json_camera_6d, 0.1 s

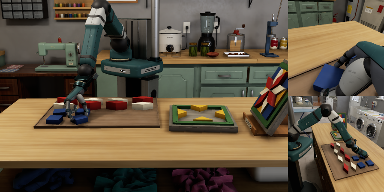R -284 88 1429, 35 91 -21, -79 16 -59, 36, tips 15 11 125, 15 80 126, 6 44 69. Base. Camera 506, -1 -96 -27
{"arm": {"position": [-0.284, 0.088, 1.429], "rotation": [0.502, -0.375, -0.779, -0.792, 0.164, -0.589], "gripper": 0.036, "thumb": [0.015, 0.011, 0.125], "index": [0.015, 0.080, 0.126], "middle": [0.006, 0.044, 0.069]}, "base": [0.000, 0.000, 0.000]}

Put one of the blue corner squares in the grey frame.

{"arm": {"position": [-0.284, 0.089, 1.429], "rotation": [0.423, -0.452, -0.785, -0.828, 0.160, -0.538], "gripper": 0.021, "thumb": [0.015, 0.014, 0.124], "index": [0.016, 0.077, 0.125], "middle": [0.006, 0.044, 0.070]}, "base": [0.000, 0.000, 0.000]}
